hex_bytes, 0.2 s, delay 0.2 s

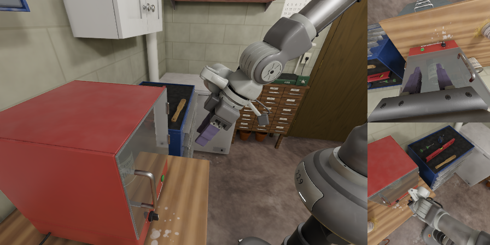R 58 270 367, -46 89 7, -16 0 -99, 39. Camera 597, 1 53 85, 100 -2 0

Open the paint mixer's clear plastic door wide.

786A118DD7D26D87A8968
